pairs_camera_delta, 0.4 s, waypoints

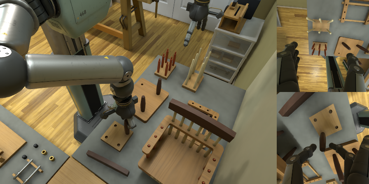R -51 123 780, 1 61 79, -57 -64 50, 33, tips 0 -27 145, 23 102 130, 0 25 147, -23 103 129. L 249 -265 846, 0 61 79, -54 67 -52, 126, tips 0 76 145, 23 -74 147, 0 -74 147, -23 -74 147. Base. Camera 823, 0 -61 -79

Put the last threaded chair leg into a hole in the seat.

R: position x=-1 y=+12 z=+14 rotation rx=+0.0 ry=+0.3 rz=+0.4 grip=-22 thumb thumb_x=+0 thumb_y=+12 thumb_z=+0 index index_x=+0 index_y=+1 index_z=-1 middle middle_x=+0 middle_y=-13 middle_z=+0 ring ring_x=+0 ring_y=+0 ring_z=+0 | L: position x=+0 y=+0 z=+0 rotation rx=-0.1 ry=+0.0 rz=+0.0 | base forward=+0 left=+0 turn_left=+0.0
